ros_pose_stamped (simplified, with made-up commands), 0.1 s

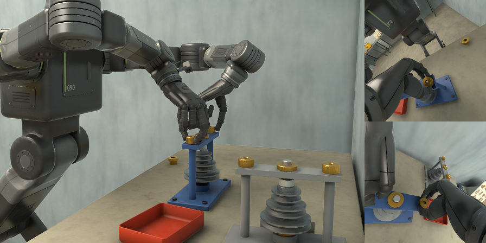R 460 -76 977, 0 1 -100, 93 -37 0, 25, tips 15 27 124, 23 66 125, 6 67 125, -10 40 66, -21 39 59. L 461 78 977, 0 -1 -100, 98 18 0, 26, tips 15 -25 124, 24 -66 126, 6 -67 125, -10 -40 66, -21 -39 60. Base. Camera 781 -1010 1168, -34 93 -15, 94 35 -1
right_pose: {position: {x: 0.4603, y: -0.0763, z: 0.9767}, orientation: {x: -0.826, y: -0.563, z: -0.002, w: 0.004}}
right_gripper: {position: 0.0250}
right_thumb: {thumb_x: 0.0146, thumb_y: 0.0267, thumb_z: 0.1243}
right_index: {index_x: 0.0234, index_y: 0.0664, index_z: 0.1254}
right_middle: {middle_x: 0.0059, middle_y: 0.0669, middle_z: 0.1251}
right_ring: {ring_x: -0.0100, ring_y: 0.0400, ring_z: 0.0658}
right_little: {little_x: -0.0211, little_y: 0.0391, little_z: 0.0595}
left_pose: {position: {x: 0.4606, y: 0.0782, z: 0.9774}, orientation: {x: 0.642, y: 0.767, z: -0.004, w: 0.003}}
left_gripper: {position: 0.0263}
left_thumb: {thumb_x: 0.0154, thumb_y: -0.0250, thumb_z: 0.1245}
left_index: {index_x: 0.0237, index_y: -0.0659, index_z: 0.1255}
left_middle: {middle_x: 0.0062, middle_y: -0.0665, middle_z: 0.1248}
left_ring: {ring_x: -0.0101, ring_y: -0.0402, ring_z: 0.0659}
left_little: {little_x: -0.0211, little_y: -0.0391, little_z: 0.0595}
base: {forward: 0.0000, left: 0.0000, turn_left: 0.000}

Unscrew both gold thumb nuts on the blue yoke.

right_pose: {position: {x: 0.4591, y: -0.0767, z: 0.9765}, orientation: {x: -0.713, y: -0.701, z: 0.003, w: 0.004}}
right_gripper: {position: 0.0065}
right_thumb: {thumb_x: 0.0186, thumb_y: 0.0567, thumb_z: 0.1123}
right_index: {index_x: 0.0214, index_y: 0.0514, index_z: 0.1204}
right_middle: {middle_x: 0.0059, middle_y: 0.0529, middle_z: 0.1191}
right_ring: {ring_x: -0.0100, ring_y: 0.0400, ring_z: 0.0632}
right_little: {little_x: -0.0211, little_y: 0.0391, little_z: 0.0567}
left_pose: {position: {x: 0.4605, y: 0.0784, z: 0.9773}, orientation: {x: 0.495, y: 0.869, z: -0.003, w: 0.003}}
left_gripper: {position: 0.0070}
left_thumb: {thumb_x: 0.0194, thumb_y: -0.0620, thumb_z: 0.1085}
left_index: {index_x: 0.0217, index_y: -0.0489, index_z: 0.1185}
left_middle: {middle_x: 0.0052, middle_y: -0.0516, middle_z: 0.1178}
left_ring: {ring_x: -0.0102, ring_y: -0.0402, ring_z: 0.0628}
left_little: {little_x: -0.0211, little_y: -0.0391, little_z: 0.0575}
